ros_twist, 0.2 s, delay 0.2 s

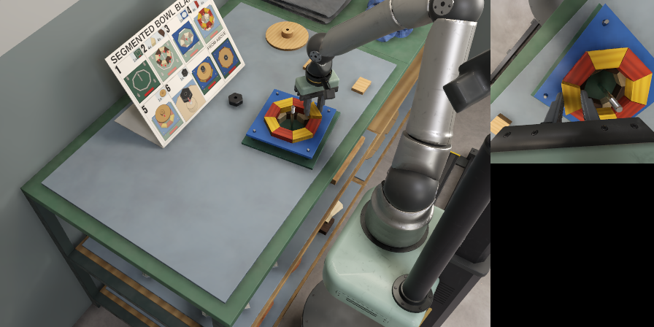R 384 -211 82, 0 0 -100, 61 79 0, 29. Camera -18 739 1162, 34 -50 -80, -84 -55 -1

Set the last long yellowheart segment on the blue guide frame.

twist: {linear: {x: -0.003, y: 0.000, z: -0.027}, angular: {x: 0.00, y: 0.00, z: 0.00}}
gripper: {position: 0.018}
